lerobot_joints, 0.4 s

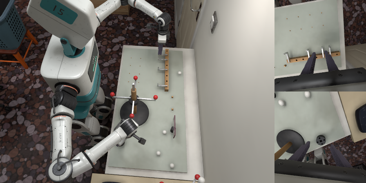R joints 123 77 -124 124 -73 86 -99, 311 -310 139, -17 13 -98, -61 -79 0, 84. L joints 102 51 -102 91 -82 88 39, 501 293 158, 0 0 -100, 2 100 0, 36. Torso joints 380. Base. Camera 414 -648 1235, -4 50 -87, 100 6 0
{"right_j1.pos": 122.6, "right_j2.pos": 76.9, "right_j3.pos": -124.2, "right_j4.pos": 124.1, "right_j5.pos": -73.3, "right_j6.pos": 85.9, "right_j7.pos": -98.8, "right_grip.pos": 65, "left_j1.pos": 102.4, "left_j2.pos": 50.6, "left_j3.pos": -101.7, "left_j4.pos": 91.2, "left_j5.pos": -82.4, "left_j6.pos": 88.0, "left_j7.pos": 38.6, "left_grip.pos": 28, "t1.pos": 379.6, "forward.pos": 0.0, "left.pos": 0.0, "turn_left.pos": 0.0}

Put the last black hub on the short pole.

{"right_j1.pos": 108.2, "right_j2.pos": 78.5, "right_j3.pos": -121.2, "right_j4.pos": 127.6, "right_j5.pos": -82.9, "right_j6.pos": 78.4, "right_j7.pos": -96.4, "right_grip.pos": 65, "left_j1.pos": 102.2, "left_j2.pos": 50.7, "left_j3.pos": -101.7, "left_j4.pos": 91.4, "left_j5.pos": -82.6, "left_j6.pos": 87.8, "left_j7.pos": 38.7, "left_grip.pos": 28, "t1.pos": 381.6, "forward.pos": 0.0, "left.pos": 0.0, "turn_left.pos": 0.0}
